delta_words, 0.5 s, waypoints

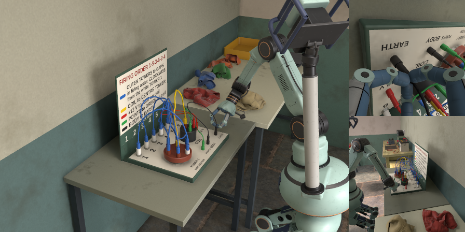R 219 979 1739, -50 75 -44, -57 -67 -48, 1, tips 0 -4 129, 10 6 132, -9 6 132. Base. Camera 1048, 0 47 89, 100 0 0

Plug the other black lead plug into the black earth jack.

R left 1 up 1 near 1 tipaway 0 close 1t500501498i488493491m512493491
